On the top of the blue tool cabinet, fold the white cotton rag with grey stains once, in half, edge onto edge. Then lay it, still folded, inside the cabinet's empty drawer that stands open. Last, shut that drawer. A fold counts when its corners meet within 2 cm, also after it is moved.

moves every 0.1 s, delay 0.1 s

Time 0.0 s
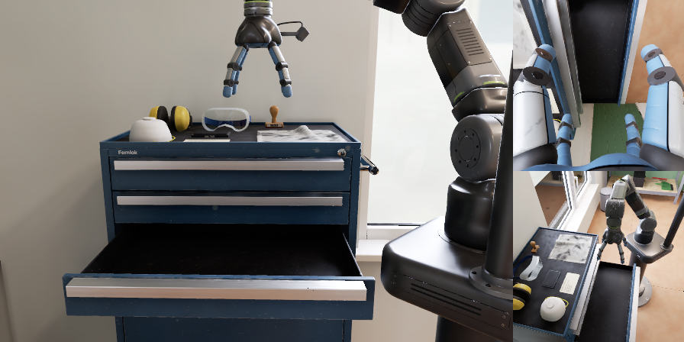C513 R504514481500600500427500432150t500414647i586500647m500586647r414500647e593471476

hold
Ri503500499r497500499
Ri511500495r489500495
Ri517500491r483500491
Ri521500487r479500487
Ri517500489r483500489
Ri512500492r488500492
Ri508500494r492500494
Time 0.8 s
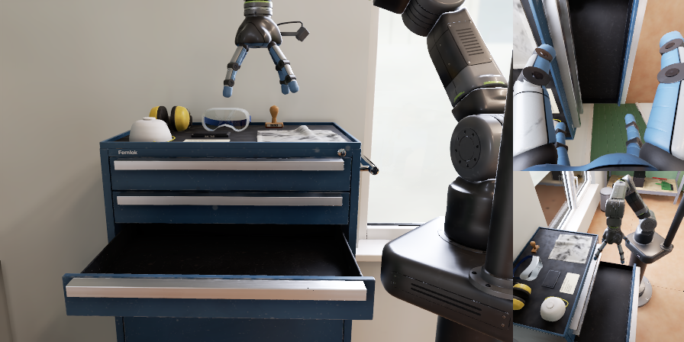C513 R504514481500600500427500432150t500414647i607500635m500586647r393500635e593471476

hold
Rt500501500
R504501503500501500500t500506500m500494500
R509501507500504500500t500511500m500489500
R520503516500508500500t500512500m500489500
R531504525500513500500t500510500m500490500
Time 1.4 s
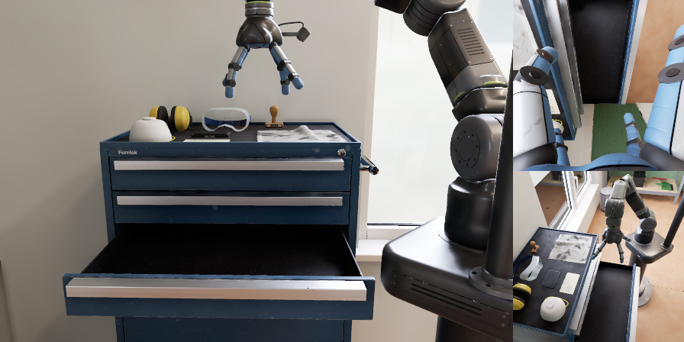C513 R505514482500600500426500433144t500420647i614500629m500580647r386500629e595471476

R544506536500518500500t500507500m500489500
R553507544500522500500t500505500m500489500e546494495
R560508549500525500500t500504500m500489500e549496494
R563508551500526500500t500506500m500489500
R563511550500526500500t500507500m500489500
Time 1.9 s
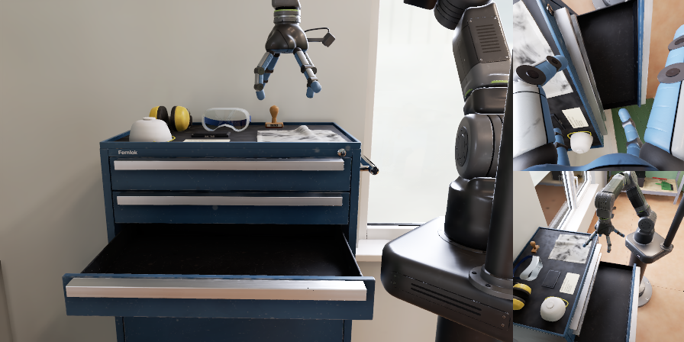C513 R523517497500600500411500454115t500433647i614500629m500563647r386500629e611468474

R560515548500524499500t500508500m500489500
R554522544500522499500t500508500m500489500
R547529538500519499500t500508500m500488500
R539534531500515500500t500508500m500488500e523507501
R530536524500511500500t500507500m500487500
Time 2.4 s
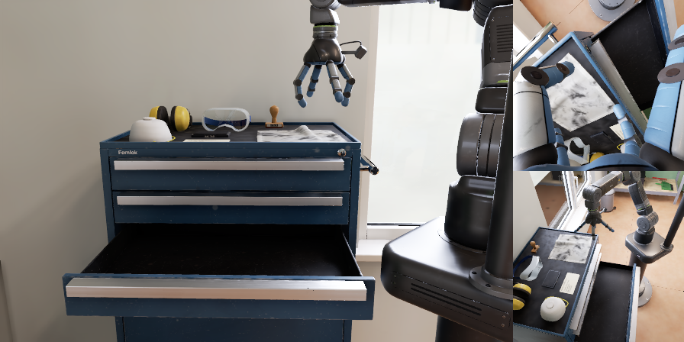C513 R545522514500600500401500484090t500443647i614500629m500549647r386500629e626468471

R522532517500508500500t500510500m500487500
R514525511t500512500m500487500
R509516507500503500500t500512499m500487499
Rt500513499m500488499
Rt500513500m500494500
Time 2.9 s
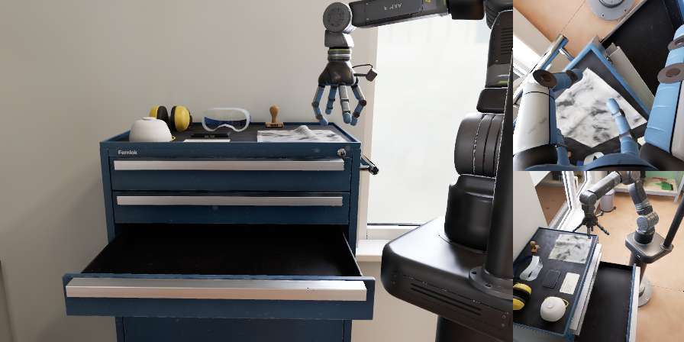C513 R556536523500600500400500498053t500459647i614500629m500529647r386500629e632471472

Rt500512500m500495500
Rt500512500
Rt500503499m500493498
Rt500499500m500499500
R500502500t500501500m500499500
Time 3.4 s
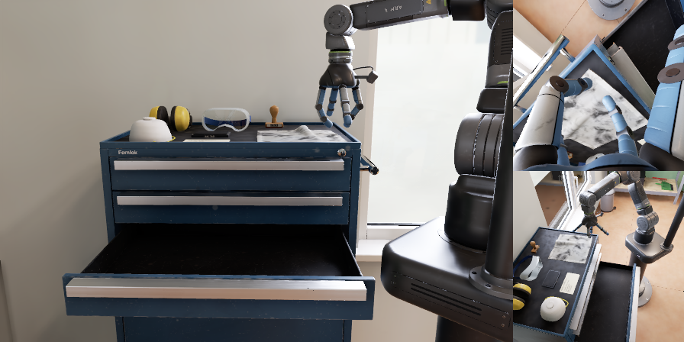C513 R556537524500600500400500498027t500477646i614500629m500520646r386500629e632471472

R500506501t500508497i499500501m500492496r501500501
R500512502t500515494i495500504m500483491r505500504
R499518503t500502501i500500499m500503501r500500499
R500521503500499499500t500499501i501500499m500501501r499500499
R500520502t500494504m500512506
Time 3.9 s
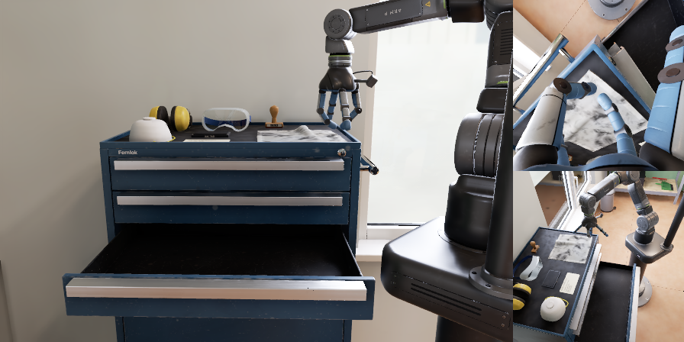C513 R556540524500600500400500498007t500485643i611500632m500509641r389500632e632471473

R500516501m500507503
R500512501
hold
Rm500501500
R500501500
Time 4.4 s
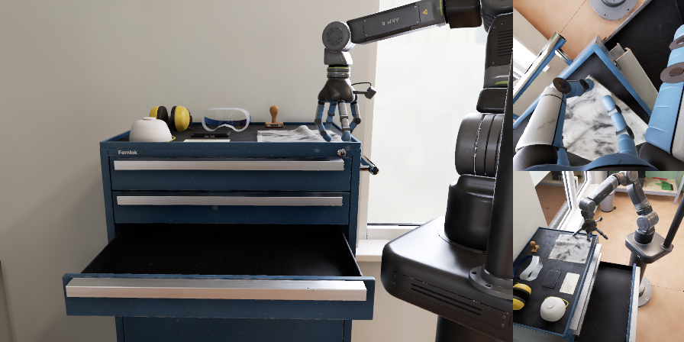C513 R556546525501600500400501497025t500479647i614500629m500520647r386500629e632472475

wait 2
R500501500
R500502500
Rt500501500
R500502500t500505498i499500501m500493497r501500501
R500502500t500509496i495500504m500487494r505500504
Rt500511494i494500505m500484492r506500505
R500502500t500508496i494500505m500489494r506500505
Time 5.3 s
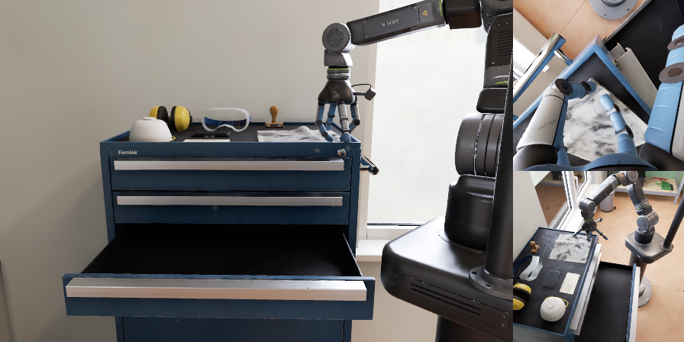C513 R556547525501600500400501497010t500486644i612500632m500512643r388500632e632472475

R500502500t500503499i494500505m500495498r506500505
R500502500t500502499i494500505m500497499r506500505
R500502500t500504499i493500505m500495499r507500505
R500503500m500495498
R500503500t500505499m500495498
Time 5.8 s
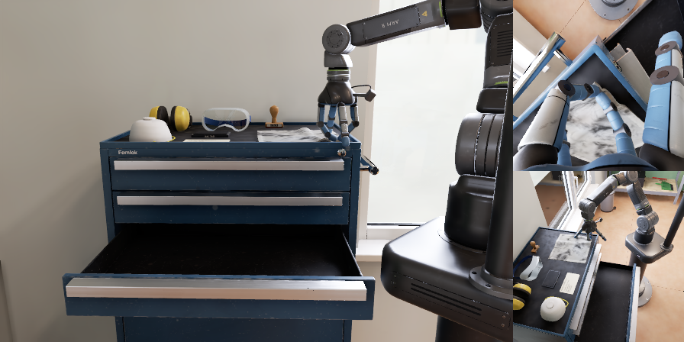C513 R556548525501600500400501497000t500491642i603500639m500505640r397500639e632473475

R500503500t500504499i497500502m500496499r503500502
Rt500502500i497500502m500498500r503500502
Rt500503499m500496499
Rt500506497i499500500m500493496
Rm500492496
R500503500i499500500
R500502500i496500502
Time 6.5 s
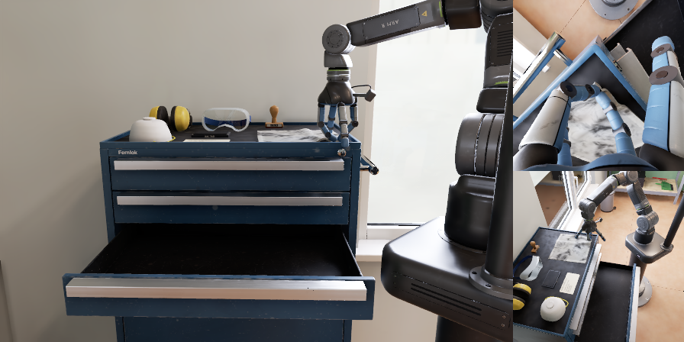C513 R556548525501600500400501497000t500492643i598500642m500505641r402500642e632473475

Ri495500503
R500503500t500507497i495500502
hold
Ri498500501
Ri498500501m500491495
hold
Ri498500501
Rt500507496
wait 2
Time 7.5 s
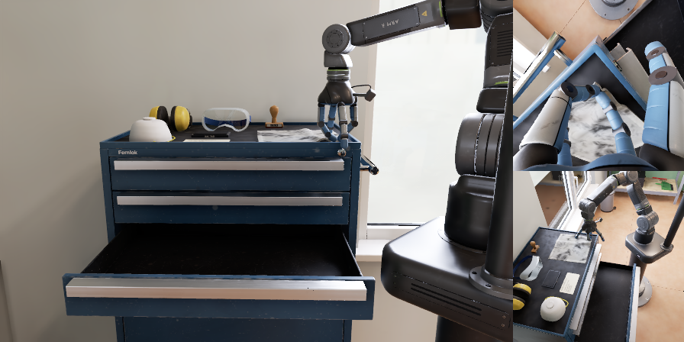C513 R556548525501600500400501497000t500492644i590500645m500505642r402500642e632472475

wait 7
R500500500
Rt500504498i503500498m500494497r498500498
R500498500t500495500i513500493m500505501r492500495
R500494500500500501500t500486503i517500490m500516504r485500489
R500489499t500484503i517500489m500519505r486500489
R500484500i513500491m500516504r492500494
R500483500i510500492r496500496
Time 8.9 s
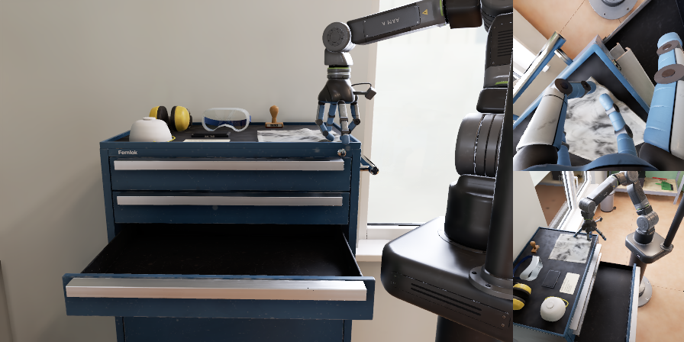C513 R556546525500600500400500497020t500481646i605500637m500516645r390500633e632472474

R500484500
R500488500m500501500
hold
hold
R500499500
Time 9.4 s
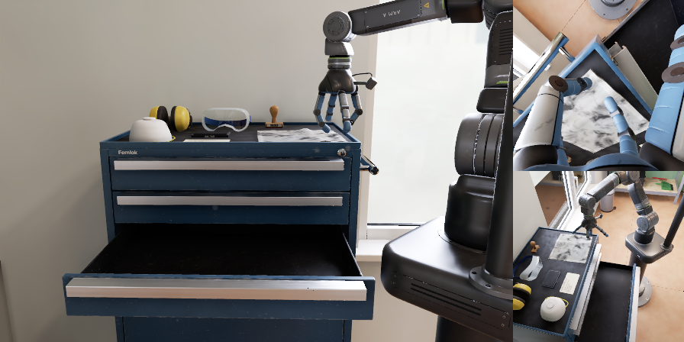C513 R556540525500600500400500497033t500475646i615500629m500525647r386500629e631471473

hold
hold
R501504500502500500500
R501509500504500500500
R502515499505499500500
R501517499505499500500
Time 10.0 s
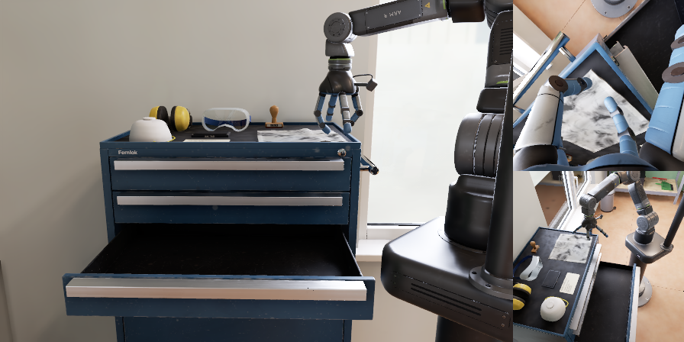C513 R557541525500600502400500497033t500475646i615500629m500525647r386500629e632471472

R501515500
R500511500
R500507500
hold
hold
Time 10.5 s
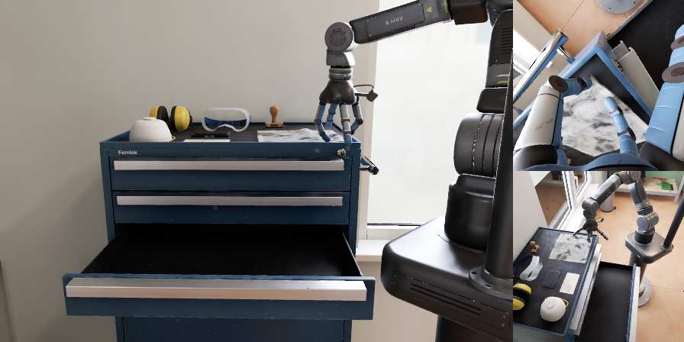C513 R557547525500600506400500497033t500475646i615500629m500524646r386500629e632470471

hold
R500501500
R500502500
R500503500t500502499m500498499
Rt500507497i496500503m500490496r503500503
Rt500511495i494500505m500484493r505500505
R500503500t500511496i494500505m500484493r506500505
Ri494500505r506500505
R500502500t500502500i494500505m500497499r506500505
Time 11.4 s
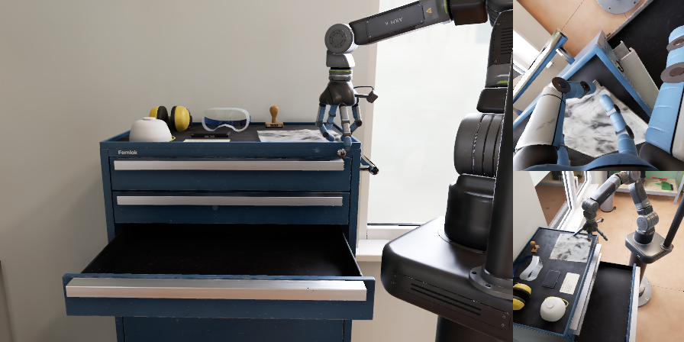C513 R557547525500600506400500497010t500485642i610500633m500511641r389500633e632470471

Rt500489506i506500495m500515508r494500495
R500500500t500486506m500518508
Rt500485506m500514506r495500495
Rt500487505m500510504r497500497
Rt500489504m500509503r497500498
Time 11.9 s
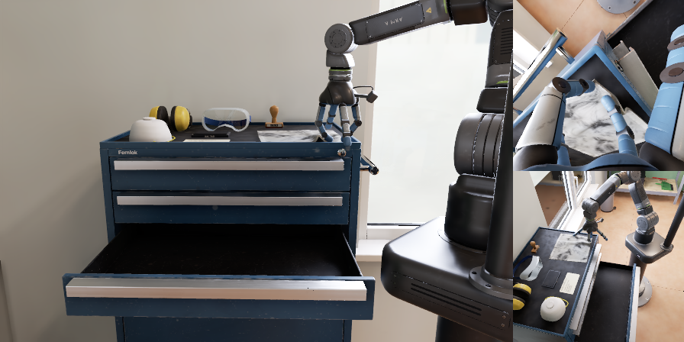C513 R557547525500600506400500497021t500481645i613500630m500518645r387500631e632470471

Rt500489504m500509504
Rm500509504
Rt500499502m500502502
Rt500501500m500499500r500500501
Rt500507497i496500504m500491496r504500504
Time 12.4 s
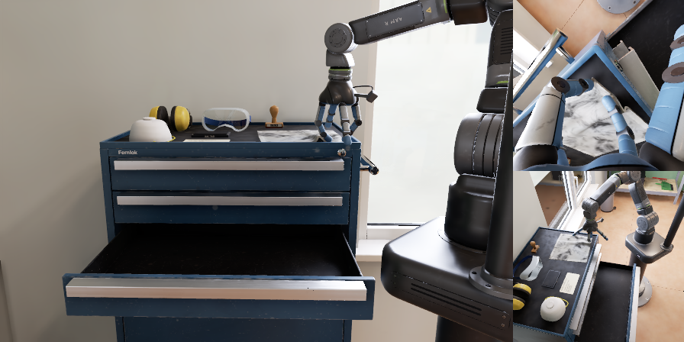C513 R556547525500600506400500497024t500479646i614500629m500519646r385500629e632470471

Rt500512494i494500505m500484492r506500505
Ri494500505m500485492r507500506
Ri494500505m500490495r507500505
R500501500t500504499i494500505m500494498r506500505
R500502500i493500505r507500505
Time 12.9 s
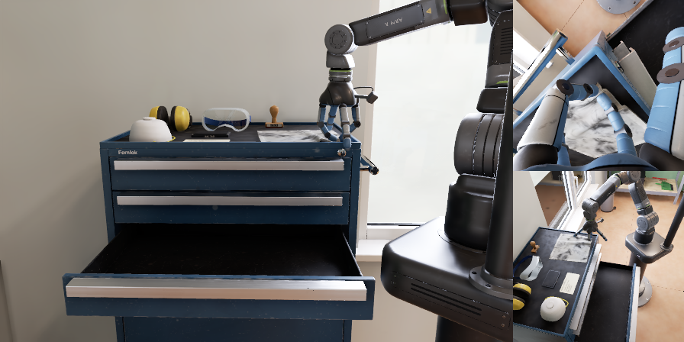C513 R557548525500600506400500497003t500489642i608500634m500508640r392500635e632470471

Rm500494497r507500504
R500503500t500505498m500493497r505500503
Ri496500503r505500503
Ri495500503r506500504
Rt500506498i496500502m500492496r506500503
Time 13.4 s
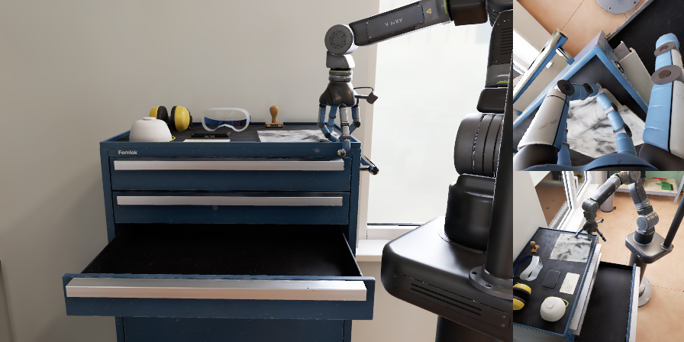C513 R557548525500600506400500497002t500489642i601500640m500508641r400500640e632470471

Ri499500500r503500502
Ri499500500r501500500
R500502500i497500502r501500500
Rt500506497i495500502m500491495r501500500
R500503500i496500502r502500501
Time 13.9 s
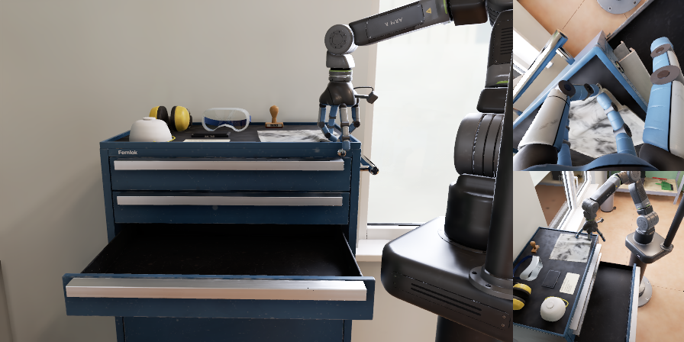C513 R557548525500600506400500497002t500490643i596500642m500508642r406500644e632470471

Rr503500501
Ri497500501
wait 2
R500498501499500500500
R500495503
R500489506497500500500
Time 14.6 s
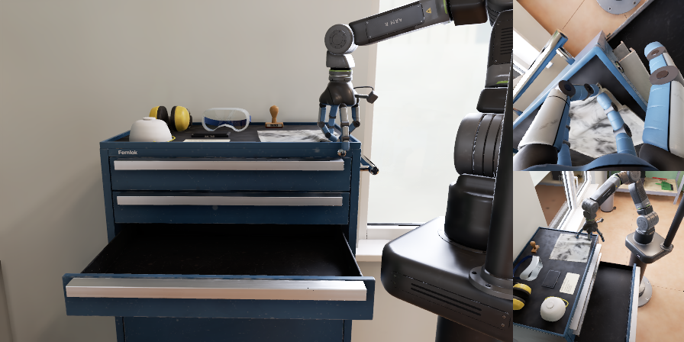C513 R557547525500600506400500497002t500490643i590500645m500508642r410500645e632470471

R500481509496500500500
R500473515496500500500
R501468522496499500500
R502466532
R502466539
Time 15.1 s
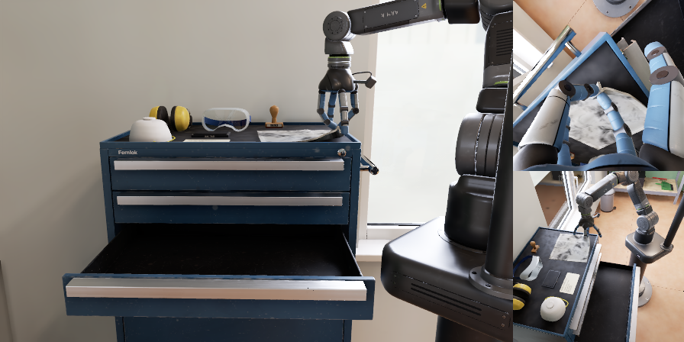C513 R557538531500600501400500496002t500490643i590500645m500508642r410500645e630472474

R502470546
R502475550
R502483553
R502491553
R502498549500499500500
